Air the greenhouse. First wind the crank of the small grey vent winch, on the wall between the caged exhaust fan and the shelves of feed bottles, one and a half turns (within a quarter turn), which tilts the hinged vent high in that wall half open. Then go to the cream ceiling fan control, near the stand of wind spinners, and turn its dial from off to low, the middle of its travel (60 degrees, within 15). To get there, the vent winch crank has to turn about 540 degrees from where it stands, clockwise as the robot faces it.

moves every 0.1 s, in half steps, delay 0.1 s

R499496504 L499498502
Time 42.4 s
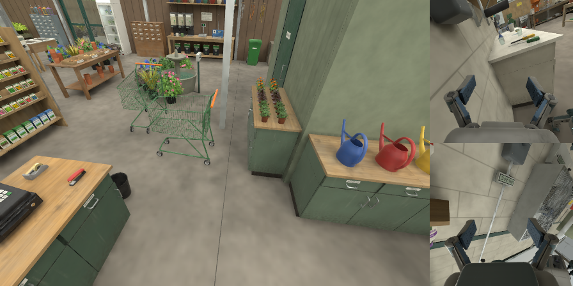C538 R999610000592508539461536585096e999681000 L999746000485508401409538517096e999744000

R503504510496496499500
R508516519487492500500
R516526528480488500500
R521534534476484499500
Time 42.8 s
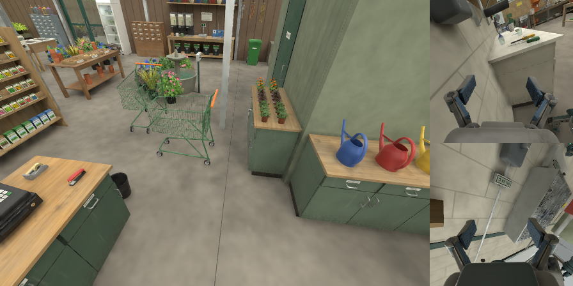C538 R999614000590511543457543579096e999683000 L999746000485508402409538517096e999744000

R526540538473480499500
R526544541470480499500
R526546541470480499500 L499496504
R526546541470478499500
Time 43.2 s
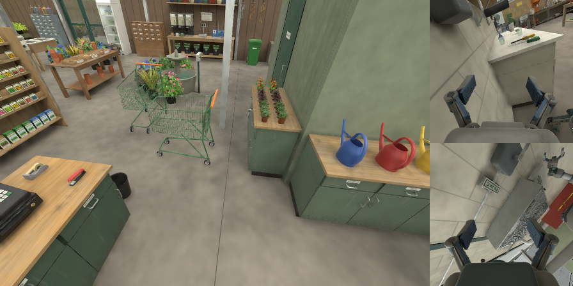C538 R999624000583521552447559561096e999686000 L999746000485508402409538517096e999744000

R526546541468478498500
R526546541468478498500
R526546541469480501500
R528546539469480501500
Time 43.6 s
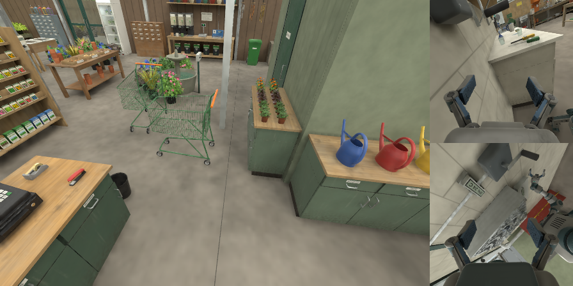C538 R999634000575531558440570539096e999687000 L999746000485508402409538517096e999744000

R526546538470480499500
R526546538470478499500e494488498
R526546538468478498500e495480496
R526548538468480498500e495478496
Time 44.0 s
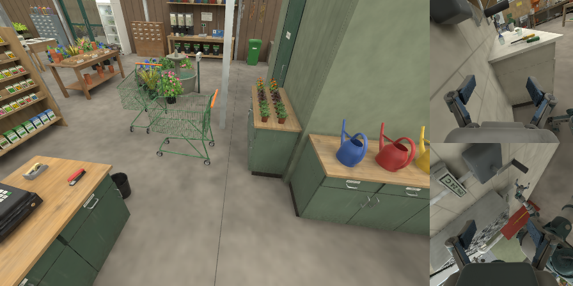C538 R999645000566545560437577512096e999685000 L999746000485508402409538517096e999744000

R526546538470480499500
R527546537470480499500
R527546537468480498500
R527546537468480498500
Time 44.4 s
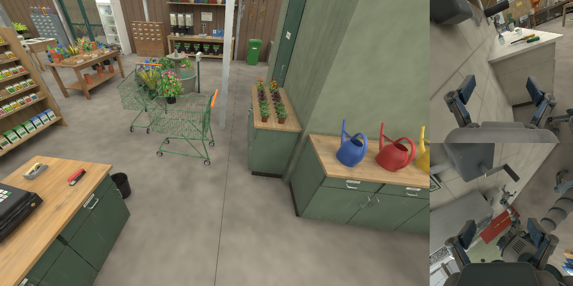C538 R999658000556560557438576480096e999676000 L999746000485508402409538517096e999745000

R529546535468480498500
R529546535468480498500
R529546535468480498500
R527546534470482497500
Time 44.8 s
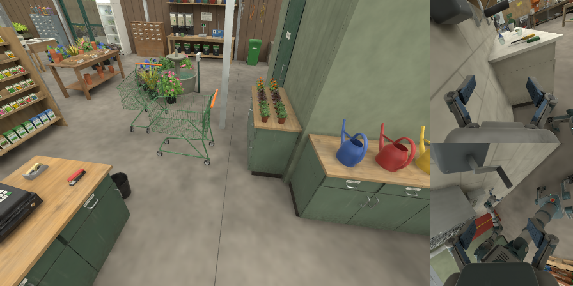C538 R999668000548571551443570456096e999660000 L999746000485508402409538517096e999745000

R530548533470480497500
R531546532470480499500
R532546530470482499500
R532546530470480497500
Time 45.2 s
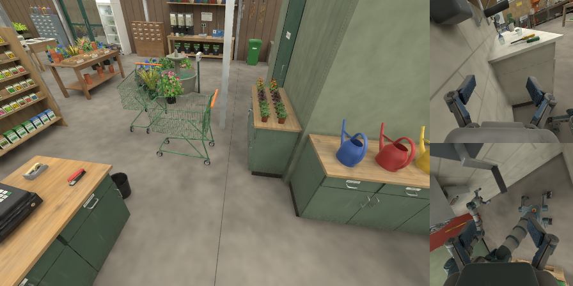C538 R999679000541582540453557433096e999635000 L999746000485508402409538517096e999745000

R529548531470480497500
R531546529470480497500
R532548527470480497500
R534548524468480498500e593446534
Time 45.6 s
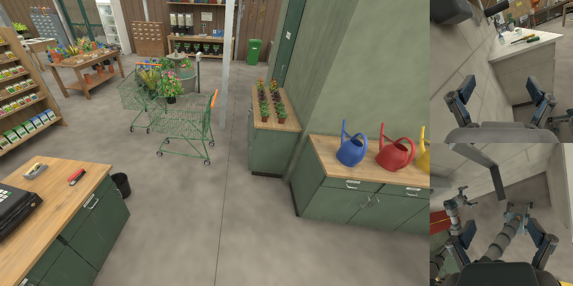C538 R999691000537589526466539415096e999619000 L999746000485508402409538517096e999745000

R532546520470482497500e590466527
R529542518472482496500e581484520
R524532511480486497500e565500510
R519526505484490498500e550512501
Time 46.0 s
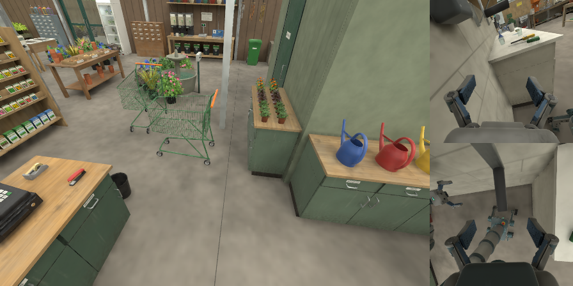C538 R999702000535593510480518404096e999611000 L999746000485508401409538517096e999744000

R512516501490494497500e531514496
L497498500
hold
hold
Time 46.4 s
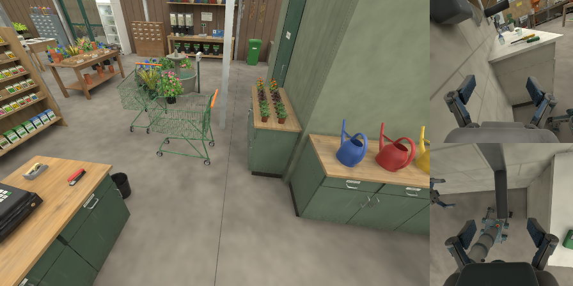C538 R999705000536593507483514402096e999613000 L999746000485508401409538517096e999744000

hold
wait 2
R497494500
hold
hold
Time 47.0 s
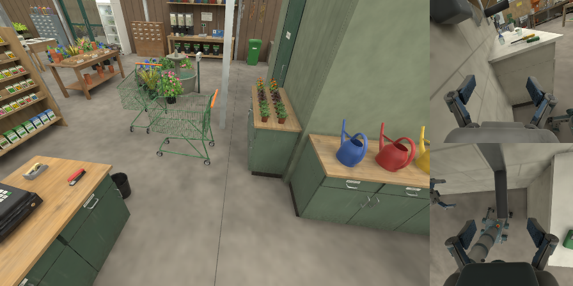C538 R999704000536593507483514402096e999613000 L999746000485508401409538517096e999744000

hold
R526518500500498500483e533526490
R554540496500498500466e563554481
R566556496e573572478
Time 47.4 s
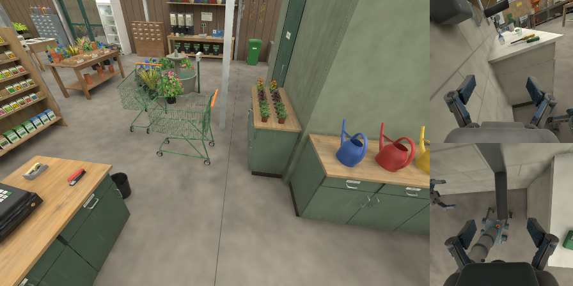C538 R999707000536593507484514402096e999618000 L999746000485508401409538517096e999744000

R566562496500500500460e573564491
R547556498498498499460
R526542502500498497460
R509520505500500497460
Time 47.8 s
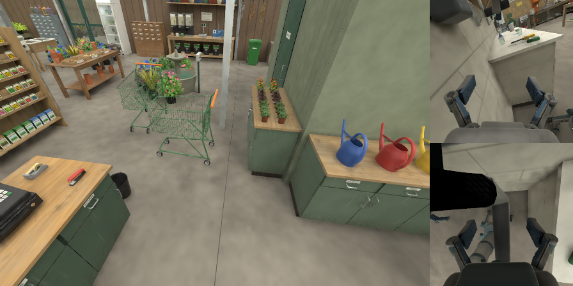C538 R999720000535593507485514402083e999628000 L999746000485508402409538517096e999744000

R502504501500500497470
R497498500500500500500
R497498500500500500461
hold
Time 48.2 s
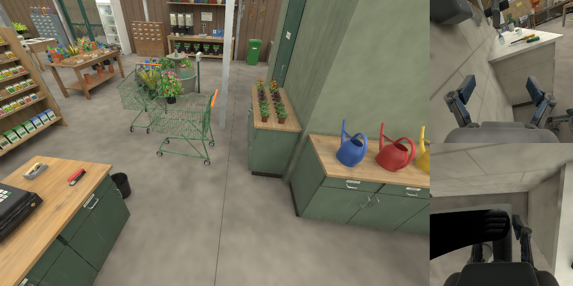C538 R999722000535593507485514402042e999628000 L999746000485508401409538517096e999744000

hold
hold
hold
hold
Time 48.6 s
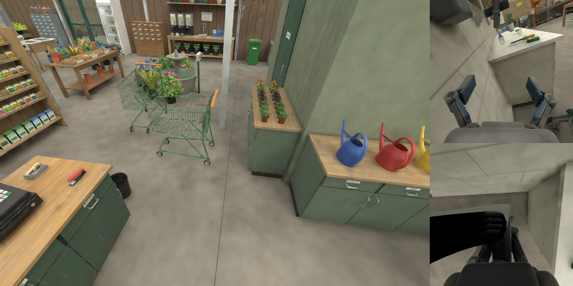C538 R999722000536593507485514402006e999628000 L999746000485508402409538517096e999744000

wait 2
R502494527e518506506
R506490551e532508515
R511478574e539514518
R514460589e541530512
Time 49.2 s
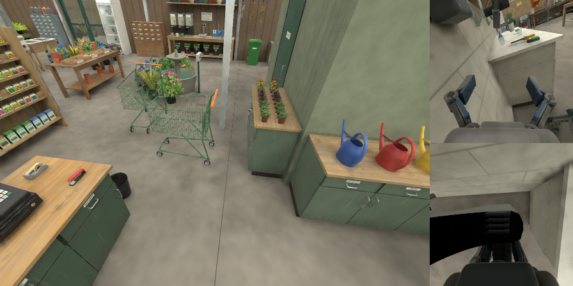C538 R999722000536593509484516403006e999630000 L999746000485508402409538517096e999744000

R515434595e538536507
R512414583e531532506
R507420553e516514505
R501450521e505498504
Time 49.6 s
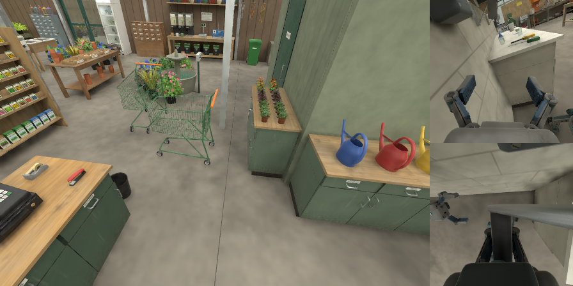C538 R999713000535593510484516403006e999638000 L999746000485508402409538517096e999745000

hold
hold
hold
hold
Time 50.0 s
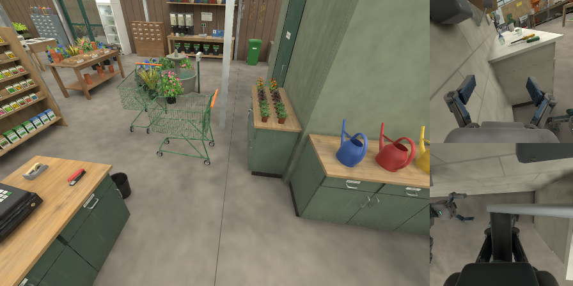C538 R999709000535593509484515402006e999639000 L999746000485508402409538517096e999745000

R497484500498500499540
R497484500498500499540
R496486499498500499540
R494496498499500502531
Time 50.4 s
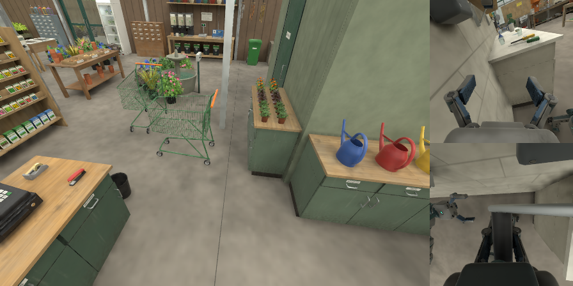C538 R999707000536593508485515402032e999638000 L999746000485508401409538517096e999744000

hold
R497502500
R493500502500500500540
R476492504500500500540e492482501
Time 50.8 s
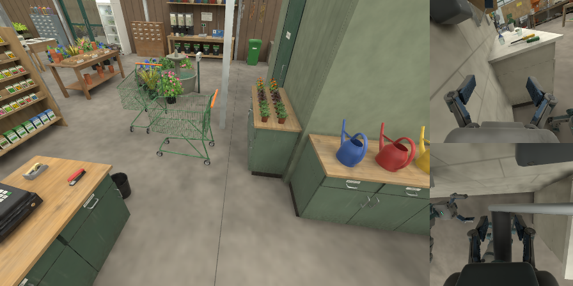C538 R999707000536593508485514402056e999638000 L999746000485508401409538517096e999745000

R454484507500500500535e479466501
R430478512
R413476514
R411474514
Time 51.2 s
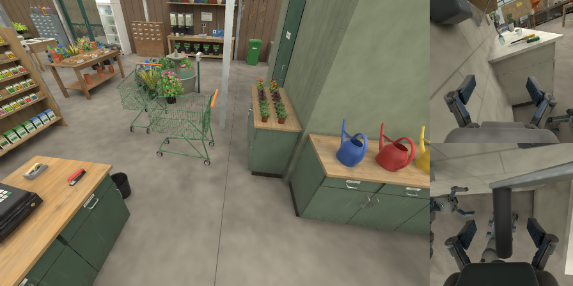C538 R999704000536593508485514402096e999631000 L999746000485508401409538517096e999745000

R412476515e464484487
R429482513
R451488507
R475494503
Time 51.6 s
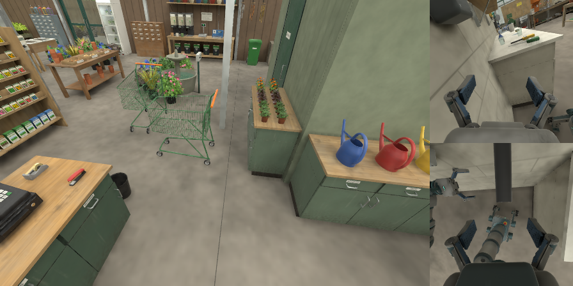C538 R999700000536593508485514402096e999627000 L999746000485508401409538517096e999744000

hold
R499498502
hold
hold
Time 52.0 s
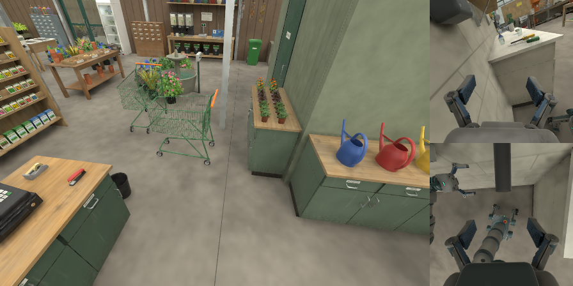C538 R999700000536593508485514402096e999627000 L999746000485508401409538517096e999745000

hold
R525498494507500498487e496498499
R556500490514500498474e496506495
R575504488518500496500e505520491
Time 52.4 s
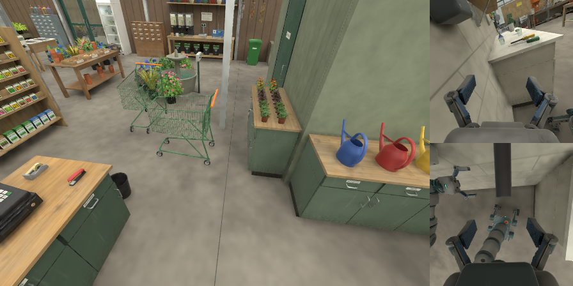C538 R999700000536592511485518403090e999627000 L999746000485508401409538517096e999744000

R584508487521500496474e511518496
R584514490522500494500e520522498
R578522495522500494483e526536495
R560526501516500495500e527526501
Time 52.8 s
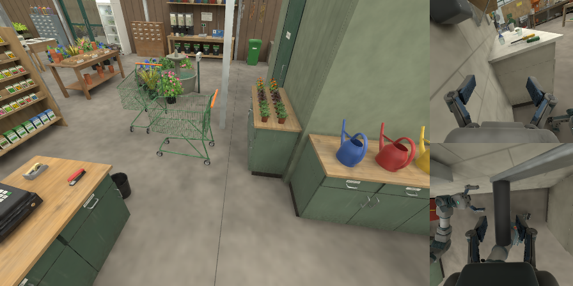C538 R999704000538588527485535408049e999633000 L999746000485508401409538517096e999744000

R536526505511500496500e524508511
R515514507507502498500e514500508
Re504502501
R497496500501500498500
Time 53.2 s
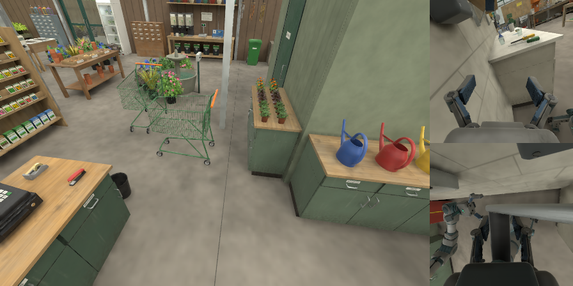C538 R999708000540586532485540410045e999634000 L999746000485508401409538517096e999744000

R497496500501500498461
hold
hold
hold
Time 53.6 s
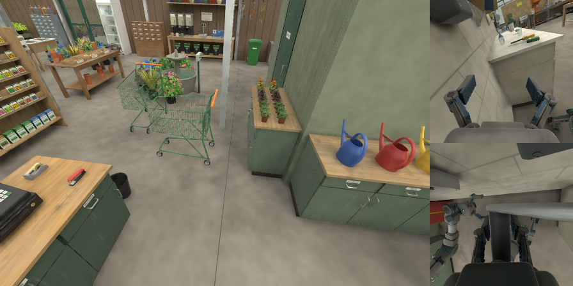C538 R999708000540586532485541410020e999634000 L999746000485508401409538517096e999744000

hold
hold
hold
hold
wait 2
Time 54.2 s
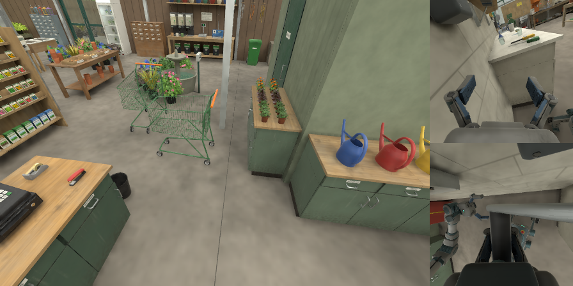C538 R999708000540586532485541410006e999634000 L999746000485508401409538517096e999744000

R496496499
hold
hold
R497476510
R498452519
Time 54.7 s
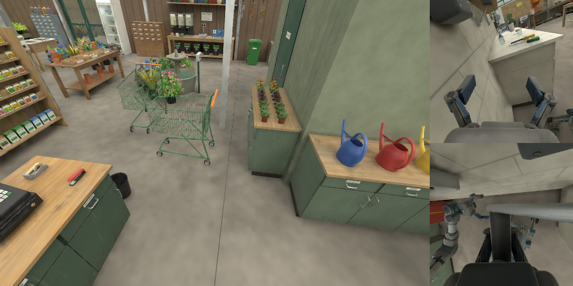C538 R999708000540586532485541410006e999634000 L999746000485508401409538517096e999744000

R500422520
R499402512
R495392494
R492394474e464478495
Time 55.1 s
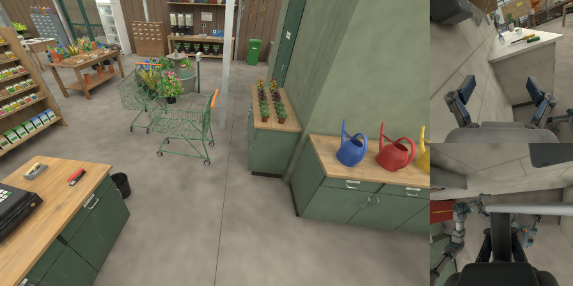C538 R999694000539585534485542411006e999627000 L999746000485508401409538517096e999744000

R490402454e458490485
R487412439e455498480
R485424422e452504478
R482442410e450512476
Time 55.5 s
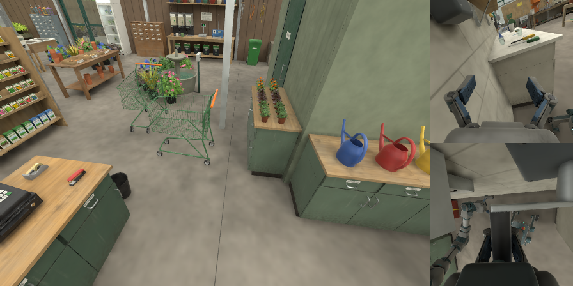C538 R999679000539586533486542410006e999626000 L999746000485508401409538517096e999744000

R481462401498500499500
R480480396e449512481
R480502393e452516480
R478524394e457532477
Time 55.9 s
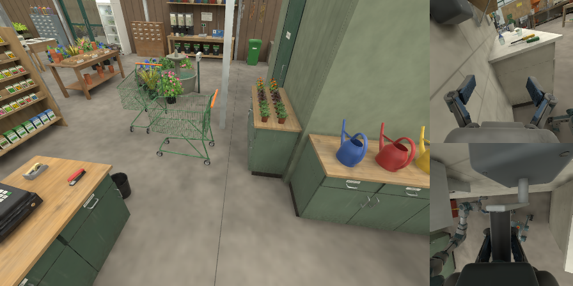C538 R999671000540586532487540409006e999629000 L999746000485508401409538517096e999745000

R479546403e467542477
R482562412e472542481
R484576429e479526488
R487584445e489522491
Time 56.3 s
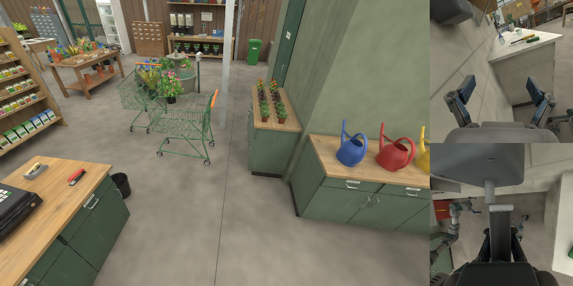C538 R999682000540586532487540409005e999638000 L999746000485508401409538517096e999745000

R490592464e498518493
R492596481e510512497
R495600504e523510500
R500598526e536498505
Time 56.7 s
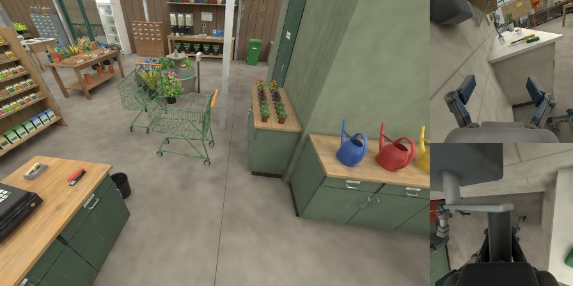C538 R999700000539586533488541409004e999641000 L999746000485508401409538517096e999744000

R504588546497508500506e549486512
R508574565
R512560585
R515538598
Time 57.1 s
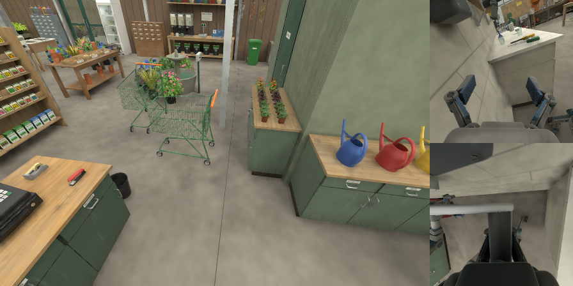C538 R999717000538585535487542410004e999640000 L999746000485509402409538517096e999745000

R518514608
R517492612e579448551
R517466612e565450550
R516442609
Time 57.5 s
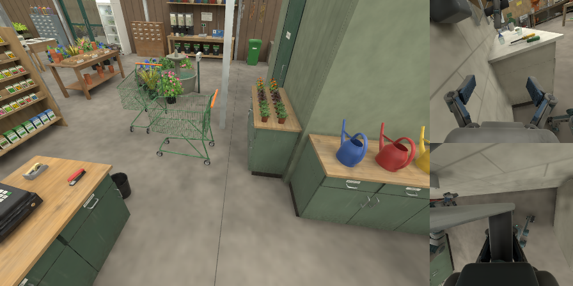C538 R999723000539585536485544412004e999634000 L999746000485509402409537517096e999745000

R515424595
R510414579e517462531
R506408558494500498490e499476514
R505400539497498498497e488476509
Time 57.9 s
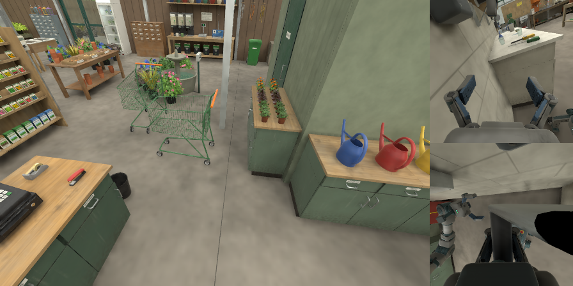C538 R999712000539586533485542410006e999627000 L999746000485508401409538517096e999744000

R500392520e479472504
R496374499494500498497e468474498
R494392478e461480492
R489392459
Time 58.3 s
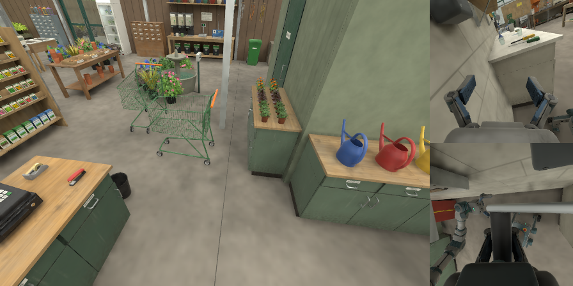C538 R999690000539586533485541410006e999621000 L999746000485508401409538517096e999745000

R485400441497500498500
R484412429
R483434424
R483448421
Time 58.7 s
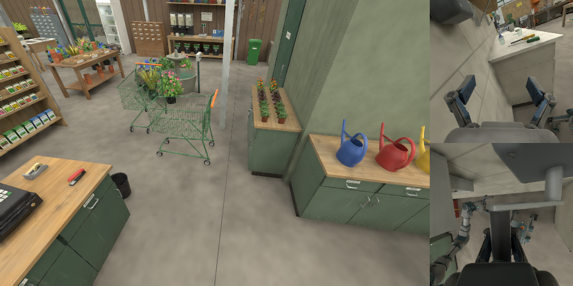C538 R999675000539586533486541410007e999622000 L999746000485508401409538517096e999745000

R485476428
R485472435
R487478452
hold
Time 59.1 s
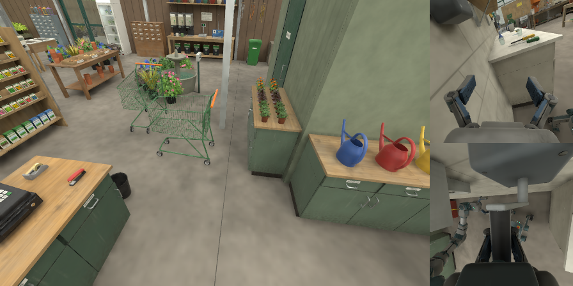C538 R999671000539586533486541410007e999626000 L999746000485508401409538517096e999745000

R493480479500502497500
R494480482
R497492485500502497540
R497492485500502497540
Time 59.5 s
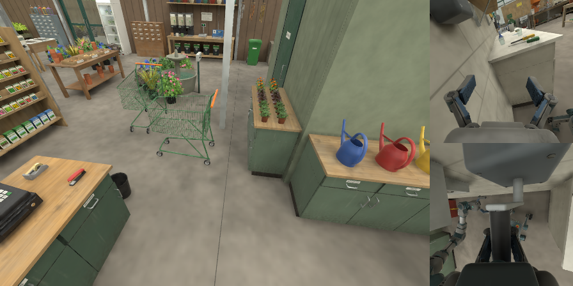C538 R999671000539586532486540410006e999626000 L999746000485508401409538517096e999745000

R495492486501502498540
R496494495501500498531
hold
hold
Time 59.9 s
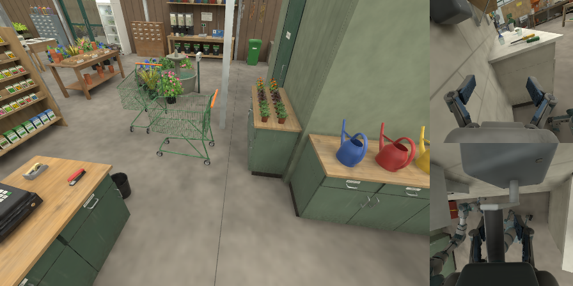C538 R999671000540586532486541410053e999626000 L999746000485508402409538517096e999745000

R495498506499500502540
R475494509499500502540
R453490512500500500535
R432488518498502499500
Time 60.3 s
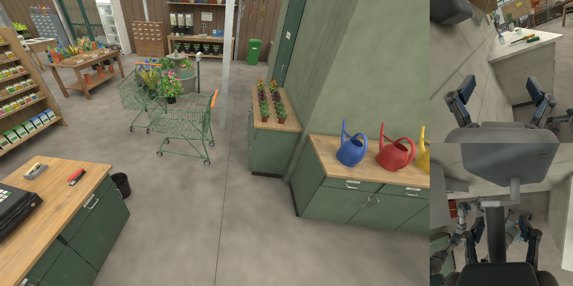C538 R999670000540586532486540410086e999626000 L999746000485508402409538517096e999745000

R423490524493504499500
R428492527480506500500
R437496532472510501500
R445504538467514500500
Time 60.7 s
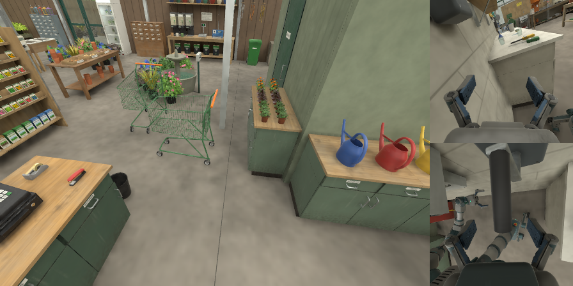C538 R999669000542587525483534407096e999623000 L999746000485508402409538517096e999745000

R452508542466514501500
R466510544469512501500
R476512544474510500500e536438558
R483514535480506500500e537454549
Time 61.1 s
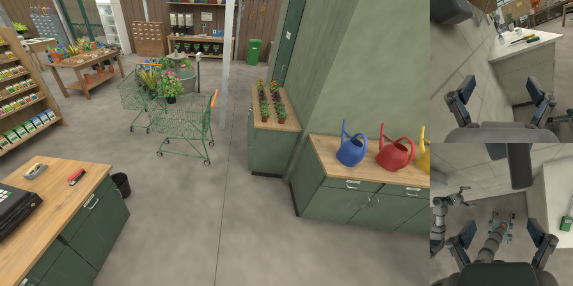C538 R999672000544590496473509404096e999605000 L999746000485508401409538517096e999745000

R490510525484504501500e536470535
R495504514493504499500e524488518
Re509500502
R496498499
